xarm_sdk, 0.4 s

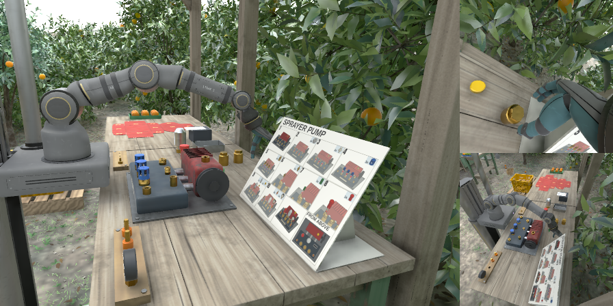R 686 -119 115, -10 4 -99, 93 -34 -10, 59, tips 13 4 104, 20 75 106, 5 75 106. Base. Camera 204 -1040 412, 35 90 -27, 94 -35 3
arm.set_servo_cartesian([685.9, -118.9, 115.0, -174.1, -0.2, 69.8])
arm.set_gripper_position(619)
arm.move_thumb(12.8, 3.7, 104.5)
arm.move_index(19.8, 75.0, 105.6)
arm.move_middle(5.1, 74.9, 105.6)
base.move(0.0, 0.0, 0.0)

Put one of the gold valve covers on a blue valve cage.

arm.set_servo_cartesian([687.2, -118.5, 58.7, -173.9, 0.3, 69.8])
arm.set_gripper_position(621)
arm.move_thumb(12.9, 3.5, 104.4)
arm.move_index(19.7, 75.2, 105.6)
arm.move_middle(5.0, 75.1, 105.6)
base.move(0.2, 0.1, 0.0)
